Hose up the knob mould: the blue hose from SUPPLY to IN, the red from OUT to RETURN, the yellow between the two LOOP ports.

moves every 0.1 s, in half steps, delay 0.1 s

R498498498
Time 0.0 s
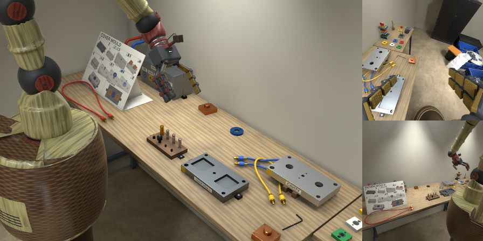C532 R508661536545568442438477425132e413539541

B503501500
B509503500
B518506500
B527509500
B535511500
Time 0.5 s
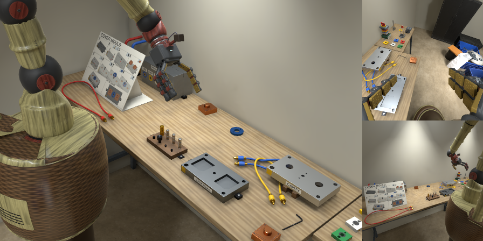C532 R508661538545568442438477425132e414539544

B539512500
B541513500
B540513500
R496496494 B536512500
B530509500
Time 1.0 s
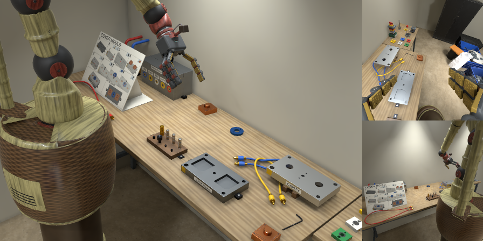C532 R512661560545568442438477425132e417539564

B522507500
B513504500
hold
hold
hold
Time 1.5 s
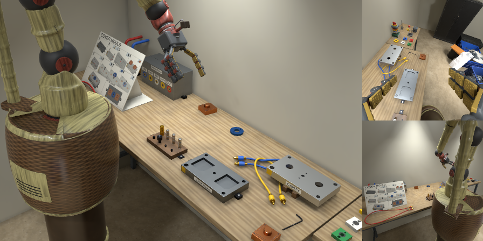C532 R513661569545568442438477425132e418538573

hold
hold
hold
hold
hold
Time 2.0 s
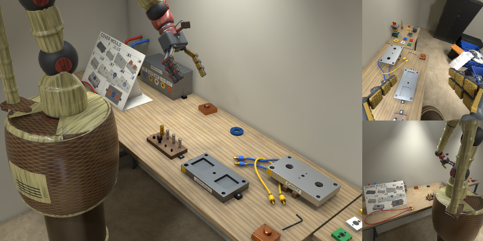C532 R514661569545568442438477425132e419539574

hold
R485500529510510494460
R474506561520520487460
R461510593527532483460
R454512608531538481500
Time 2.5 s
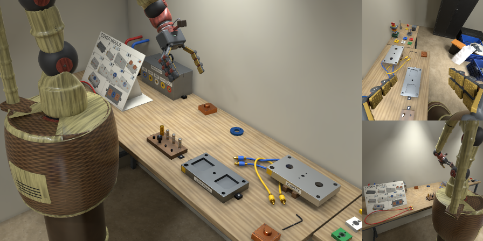C532 R511662576544570444430487430132e419539575

R450512620535544479460
R447514624537548479460
R445516624537554481460
R447516626535556483460
R447516626535558485460
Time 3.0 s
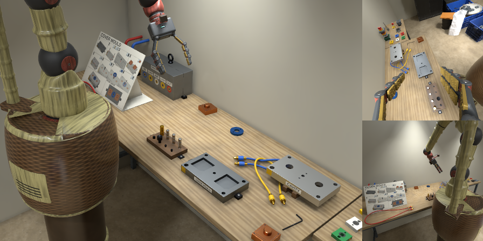C532 R498666607536578449408519465094e421541584

R447514628533560485461
R447514626532564487500
R447516626532566489500
R447516626530568491500
R447514626528570493500
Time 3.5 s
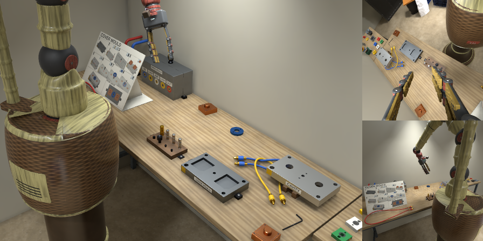C532 R486669637522586454407533517053e425545599

R447514626524572495500
R447514628522574497500
R447514628518574499500
R447514626516576501500
R449514626514576503500
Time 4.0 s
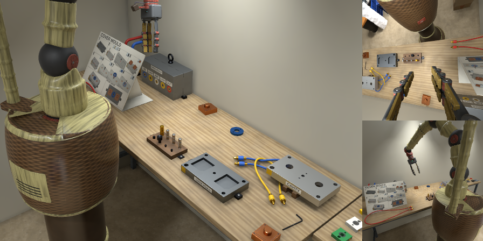C532 R473674669501593464438529573050e429553615

R449514626510576506500
R449512626508574510500
R447512626504574512500
R447512626503574514500
R447514626499572516500
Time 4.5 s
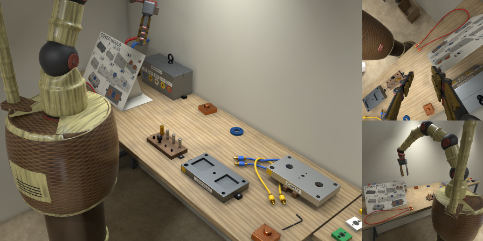C532 R460677702477595477494523597050e434565632

R449512626497570520500
R449512626495570522500
R450512622493566524500
R450510618493562524500
R456508608493554524500
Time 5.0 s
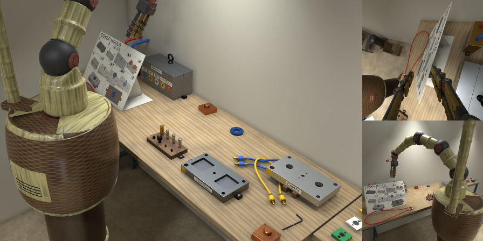C532 R445682737451587493549534580050e439583648

R460508598493548522500
R463510581493540522500
R466514565495532518500
R471524533498520512500
R478530503500510506500
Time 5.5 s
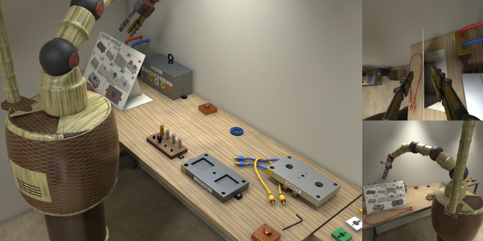C532 R435686759438578506566549557050e441600659

R488520488
R496506490
hold
hold
hold
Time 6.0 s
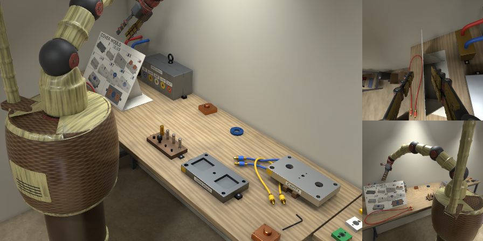C532 R433690759436577508567550555050e440601660

hold
hold
R502492492
R502490492
hold
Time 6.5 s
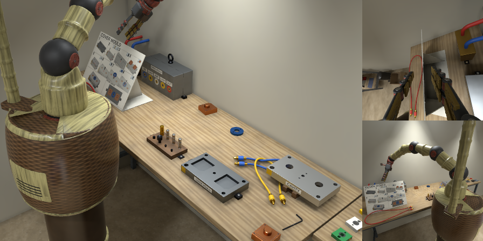C532 R433690759436577508567550555050e440601659

hold
hold
R492518488
R483540479500502502500
R477554473
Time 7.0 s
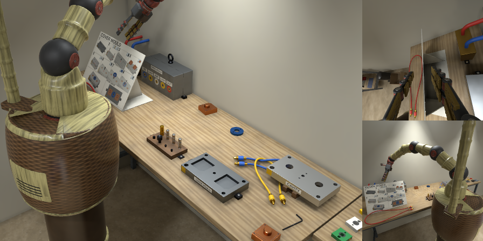C532 R432692758436577508567550555050e440601659

R479548477
R481544479
R485534483
R492518488
hold
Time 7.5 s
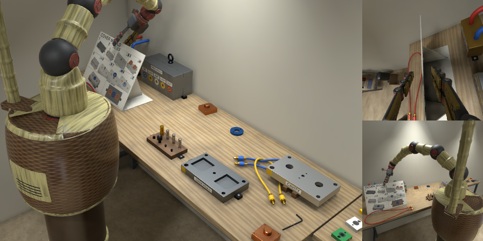C532 R428703753436576509567550554050e438601659

R500496496
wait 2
R500496496500500500460
R500496496500500500460
R502496496500500500460
hold
R502496496500500500460
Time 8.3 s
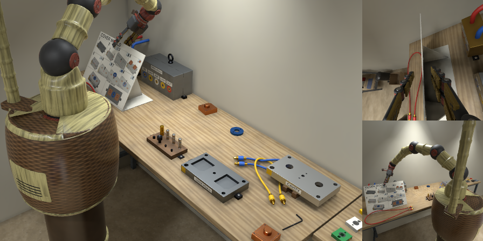C532 R427704753436576509567550554048e438601659

R500494496500500500462
hold
hold
hold
hold
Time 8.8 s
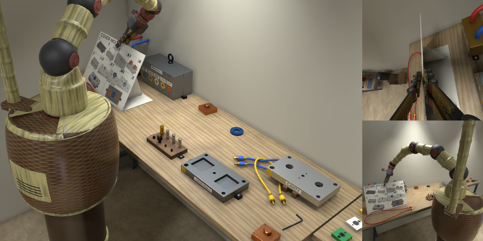C532 R427704753436576508567550554003e438601659

hold
hold
hold
hold
R510496488
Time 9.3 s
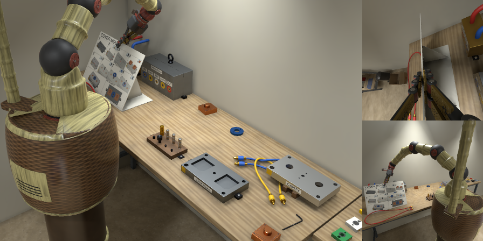C532 R427704753436576508567550554002e438601659

R523494471
R542492450
R558492434
R567490421
R567492413
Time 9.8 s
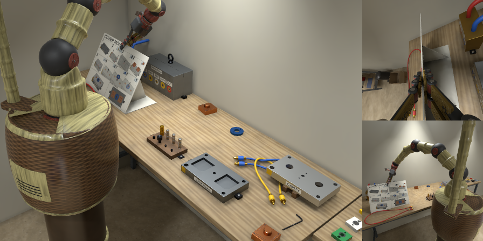C532 R434704745436576509568550554002e442597654

R565492412
R563494410
R557494408
R548496402
R536494403
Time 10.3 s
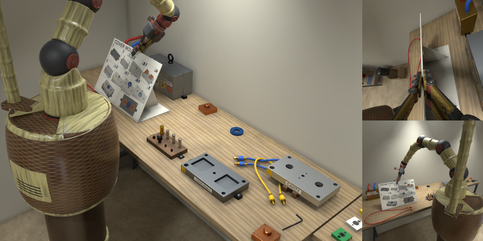C532 R450704723436576509568550555002e450588643

R521494407
R507496418
R499496430
R498496444
R498496456
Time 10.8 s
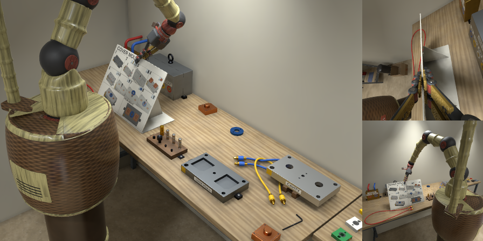C532 R456703703436576510568549554002e453579632

R499496470
hold
hold
R500496498
hold
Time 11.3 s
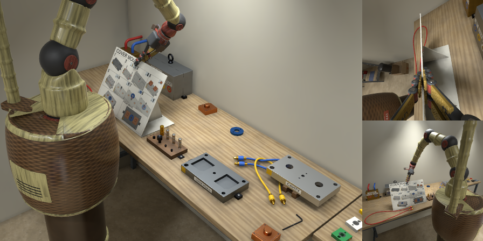C532 R455703696436576509567550554002e453577629

hold
hold
R498496498
hold
hold
hold
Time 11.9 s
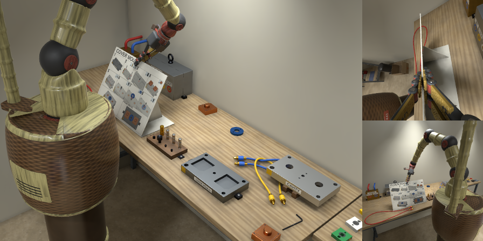C532 R455704696436576509567550554002e453577629

hold
R498498498500500500524
hold
hold
hold
hold
